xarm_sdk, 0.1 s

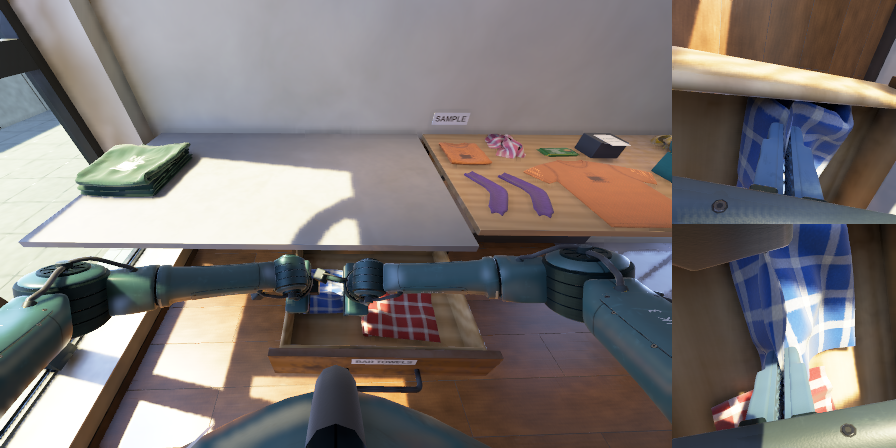R 489 -27 761, 41 17 -90, 91 -1 41, 4. L 494 80 762, 40 -3 -91, 92 0 40, 4. Base. Head 0 41. Camera 113 0 1340, 75 0 -66, 0 -100 0
right.set_servo_cartesian([489.0, -26.5, 761.2, 155.5, -9.4, 93.6])
right.set_gripper_position(27)
left.set_servo_cartesian([494.1, 79.7, 762.1, 156.2, 1.6, 89.3])
left.set_gripper_position(30)
base.move(0.0, 0.0, 0.0)
head.move(0.0, 41.4)

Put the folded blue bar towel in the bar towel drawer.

right.set_servo_cartesian([467.9, -26.5, 748.2, 154.9, -9.3, 93.7])
right.set_gripper_position(9)
left.set_servo_cartesian([473.0, 80.8, 748.0, 155.7, 1.6, 89.3])
left.set_gripper_position(2)
base.move(0.1, 0.2, 0.0)
